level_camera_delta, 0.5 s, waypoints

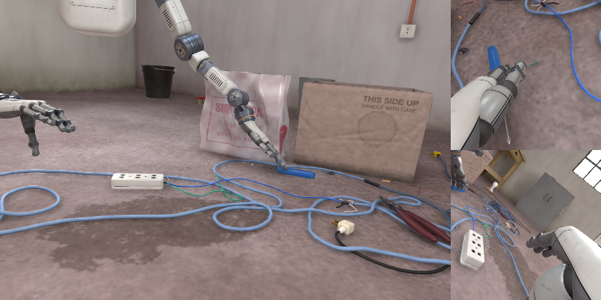R -407 208 749, 58 80 -15, 80 -60 -9, 96, tips 15 -12 123, 21 106 124, 4 106 125, -13 107 122, -28 104 102. L 105 306 967, -22 95 -24, -95 -15 27, 30, tips 55 -104 74, 27 -143 97, 6 -154 101, -18 -146 96, -40 -123 85. Camera 329, 2 26 96, 100 -7 0

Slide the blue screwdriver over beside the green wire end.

R500500500500500500500t500500500 L482500496500500502499t502500500i500500500m497501502r502503503l500500500
